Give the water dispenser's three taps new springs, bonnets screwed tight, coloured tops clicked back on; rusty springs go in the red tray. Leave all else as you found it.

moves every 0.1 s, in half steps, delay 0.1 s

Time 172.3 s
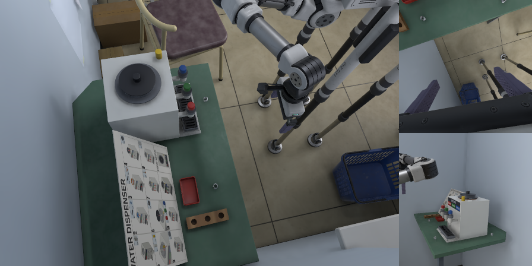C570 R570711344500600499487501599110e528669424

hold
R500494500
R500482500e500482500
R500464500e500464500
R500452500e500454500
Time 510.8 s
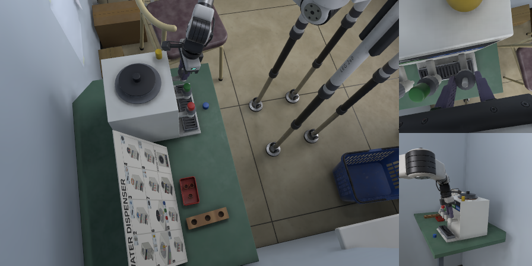C570 R493741397479598497496502600036e533669484

R500500498472612495500
R500500498472612497500
R500502498472614499500
R500502498474614499500e505526513
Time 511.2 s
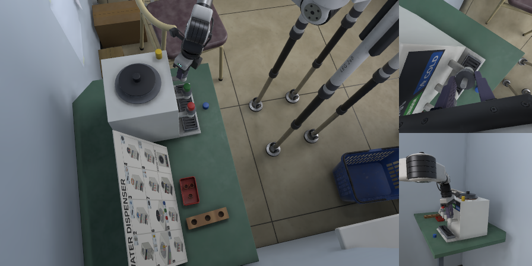C570 R493741397481598498570516570037e533672484

R500502498474612499500
R500504498474612499500
R500504498476612499500
R500504498476612499500e502530504
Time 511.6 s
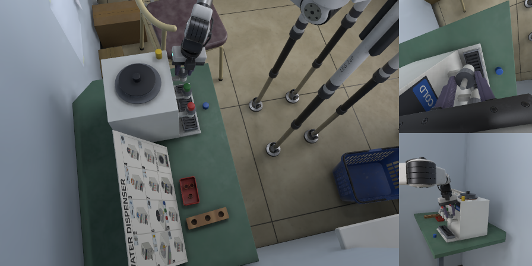C570 R493741397481598496598519504037e533675485

R500504498476612495500
R500504498476612495500
R500504498476612495500
R500504498476612495500
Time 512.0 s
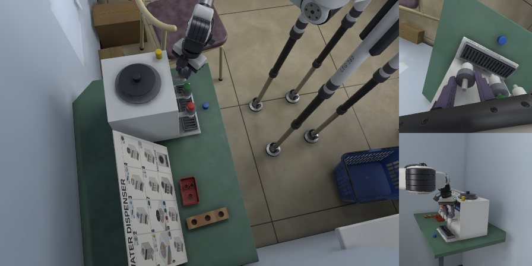C570 R493741397479598496562510422036e533681486

R500504498474612495500
R500504498474614495500
R500502498474614495500
R500502498474616495500e504542502
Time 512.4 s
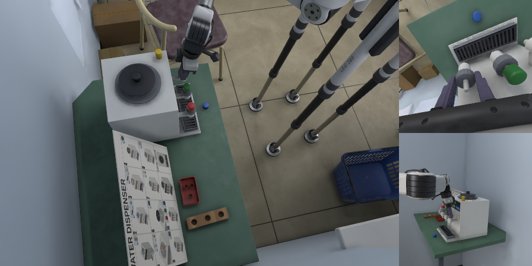C570 R493742397479598497486494401037e533687486

R498502498474616497500
R498502500474606497500
R498502500482568498500
R498502502492528499500
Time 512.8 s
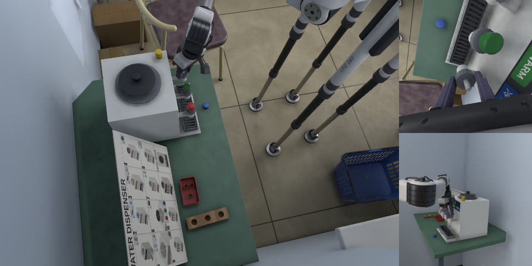C570 R494741396480598496422481440037e533693485

R500502500498508500500
hold
hold
R500502500498502500511
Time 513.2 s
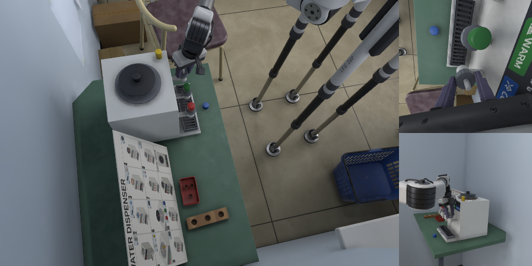C570 R493741397480598496419481444037e533693485

hold
hold
hold
R498502500500494500500
R498500500508460503500
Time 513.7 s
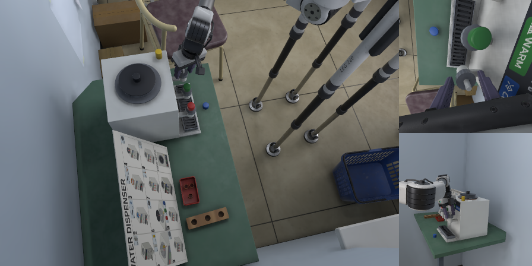C570 R493742397480598496419481444048e534694485

R500500500516420504500
R502500500522400504500
R500500500522396504500
R500500500522396504500
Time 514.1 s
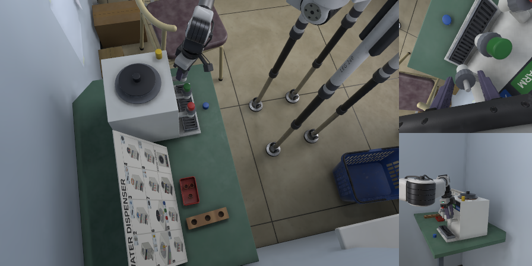C570 R493742397480598496463489408048e533688486

R500498500522396504500
R500498500522396504500e500478502
R500500500520396502500
R500500500520396502500
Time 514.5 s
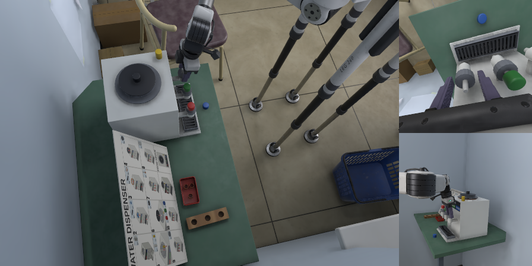C570 R493742397479598496529502404048e533683486

R500500500522396504500
R500500500522396504500
R500500500522396504500
R500500500522396504500
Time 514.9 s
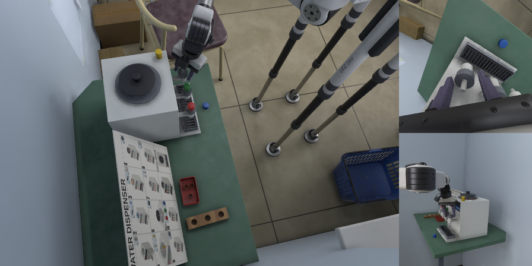C570 R493742397480598496590517460048e533677486

R500500500520396504500
R500500500520398502500
R500500500520404502500
R500500500514438504500
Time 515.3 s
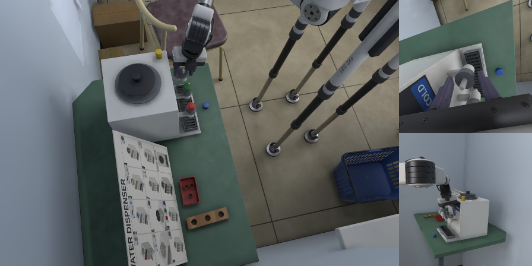C570 R493742397480598495594521526048e533674485

hold
R500500500500496500500
hold
hold
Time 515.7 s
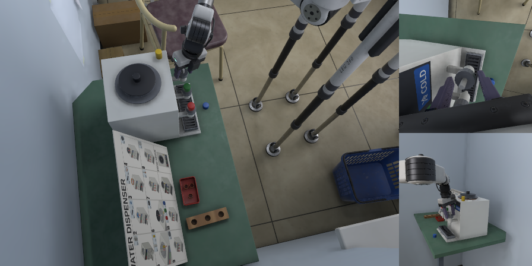C570 R493742397480598496583520553048e533673485

R500478500
R502454500
R510436499502498500500e506472503
R524432499502496500491
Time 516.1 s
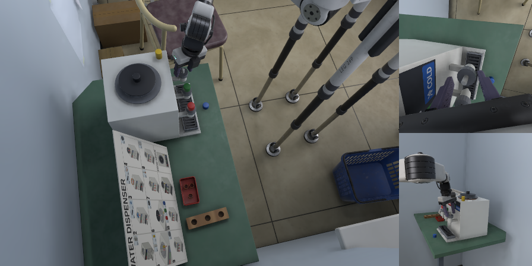C570 R494735397480598496583520553048e534669485

R551456496506486499500
R571488494510474499500
R566520489510470499500
R546546485510470499500
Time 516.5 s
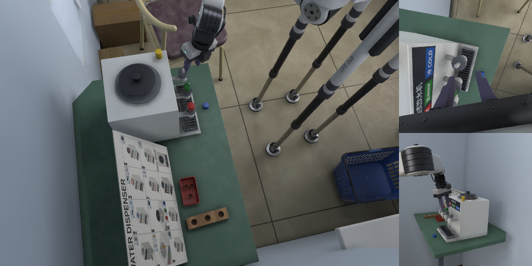C570 R503728396480598498577517562039e535665486

R531574477512470497500
R526594471512466497500
R522602466512464499500
R522604466512464499500
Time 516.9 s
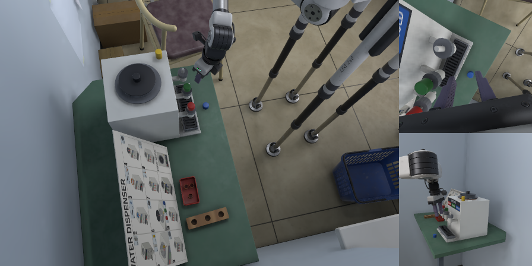C570 R512745390481598502558510581039e528671477

R522602468512466499500e464554446
R522596470510468499500e470552448
R517576478508474499500
R510550485506482501500
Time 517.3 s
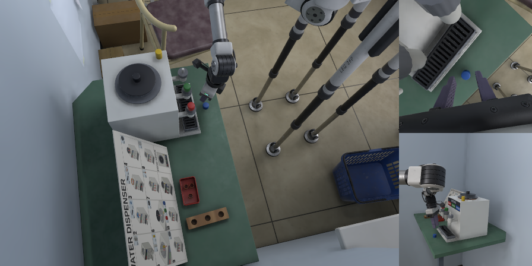C570 R516766384481598506536502593039e521681466

R507526491
hold
R500500500500500500500
hold
